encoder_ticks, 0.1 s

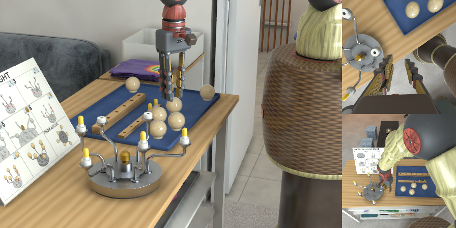R joints -18 7 40 103 1 31 68, 477 152 1078, 0 1 -100, -78 -63 -1, 30. Torso joints 411. Base. Camera 436 1673 1602, 3 -93 -36, -100 -3 0
1841,2123,2498,3216,2065,2398,2819,30,411,0,0,2048

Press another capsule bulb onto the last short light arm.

1918,2137,2509,3213,2054,2377,2859,30,411,0,0,2048
